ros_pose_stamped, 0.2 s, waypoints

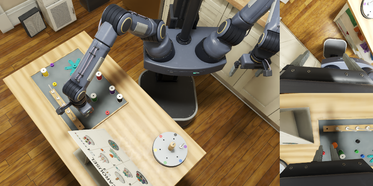R 452 -522 145, 0 1 -100, -72 -69 0, 22. L 319 204 295, 0 0 -100, 0 -100 0, 110. Base. Camera 874 -314 1185, -45 5 -89, 1 100 5
right_pose: {position: {x: 0.4516, y: -0.5219, z: 0.1452}, orientation: {x: -0.920, y: 0.392, z: 0.003, w: 0.003}}
right_gripper: {position: 0.0224}
left_pose: {position: {x: 0.3187, y: 0.2045, z: 0.2945}, orientation: {x: 1.000, y: -0.001, z: 0.001, w: 0.000}}
left_gripper: {position: 0.1100}
base: {forward: 0.0000, left: 0.0000, turn_left: 0.000}

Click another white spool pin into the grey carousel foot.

right_pose: {position: {x: 0.4415, y: -0.5944, z: 0.1291}, orientation: {x: -0.922, y: 0.388, z: 0.001, w: 0.000}}
left_pose: {position: {x: 0.3187, y: 0.2044, z: 0.2945}, orientation: {x: 1.000, y: 0.000, z: 0.000, w: 0.000}}
base: {forward: 0.0002, left: 0.0000, turn_left: 0.001}
